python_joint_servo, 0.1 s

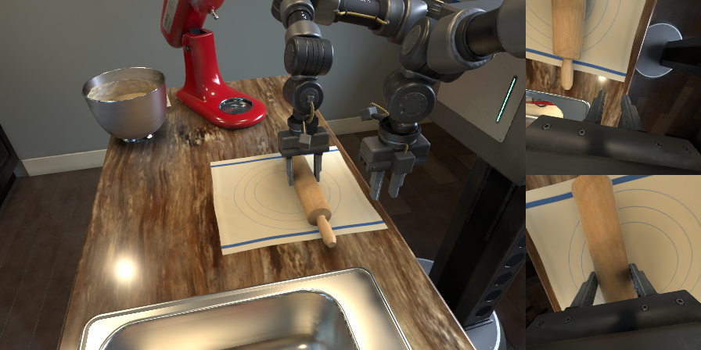R joints 106 16 -108 106 -63 10 96, 497 -64 36, 1 17 -98, 100 -9 0, 55. L joints 129 15 -117 128 -54 20 106, 399 115 113, 1 -1 -100, -100 9 -1, 28. Torso joints 716. Base. Camera 764 584 596, -19 -76 -62, -96 27 -3
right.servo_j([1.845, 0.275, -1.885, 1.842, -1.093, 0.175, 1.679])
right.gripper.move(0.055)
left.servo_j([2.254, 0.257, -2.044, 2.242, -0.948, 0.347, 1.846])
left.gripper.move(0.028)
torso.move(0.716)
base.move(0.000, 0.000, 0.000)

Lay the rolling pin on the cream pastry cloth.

right.servo_j([1.845, 0.274, -1.892, 1.845, -1.086, 0.174, 1.682])
right.gripper.move(0.045)
left.servo_j([2.257, 0.257, -2.043, 2.242, -0.948, 0.350, 1.847])
torso.move(0.714)
